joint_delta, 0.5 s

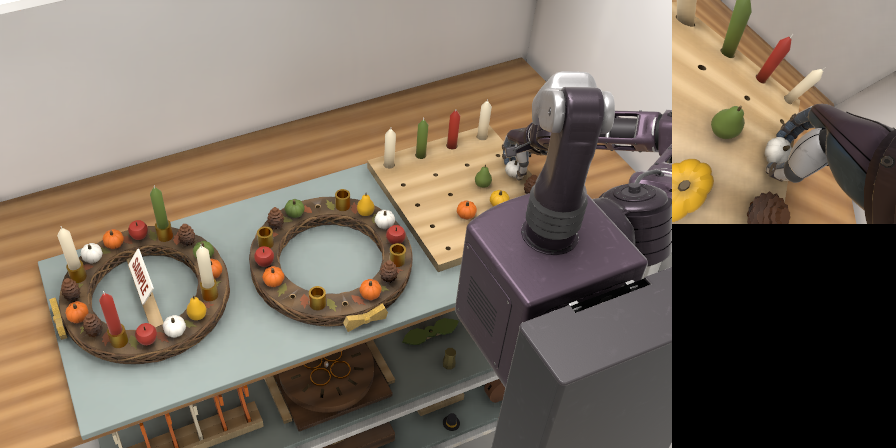R joints 69 66 -91 104 -139 52 -113, 517 -301 915, 1 0 -100, 99 -17 1, 33, tips 12 16 104, 20 61 105, 5 61 106, -8 33 55, -18 33 50. Torso joints 721. Base. Camera -514 516 2074, 64 -27 -72, -40 -92 -1

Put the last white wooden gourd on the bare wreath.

R509506504509511510492482t502528492i499487497m500487495r500500498l501500497 B500500500
